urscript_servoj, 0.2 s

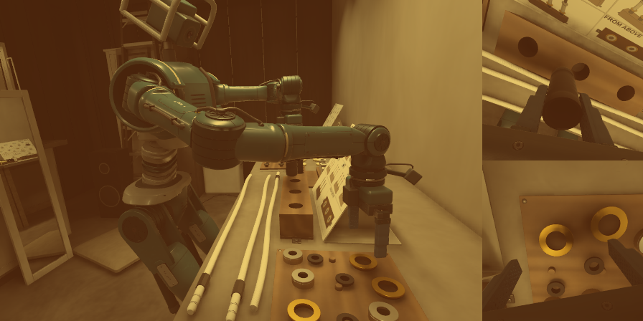R joints 69 43 -76 74 -104 84 18, 546 -295 78, 1 0 -100, 20 -98 0, 110. L joints 88 26 -86 108 -91 94 94, 397 55 200, -1 1 -100, 20 -98 -1, 39. Torso joints 415. Base. Camera 394 -874 388, -18 96 -23, 98 16 -7
servoj([1.1995, 0.7493, -1.3301, 1.2836, -1.8235, 1.4700, 0.3091]) # right
rq_move(0) # right
servoj([1.5279, 0.4507, -1.5031, 1.8857, -1.5864, 1.6422, 1.6390]) # left
rq_move(165) # left
set_torso([0.415])
set_base([0.000, 0.000, 0.0000])

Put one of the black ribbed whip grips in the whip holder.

servoj([1.5197, 0.2854, -1.5160, 1.7982, -1.6106, 1.6303, 1.7160]) # left
rq_move(188) # left
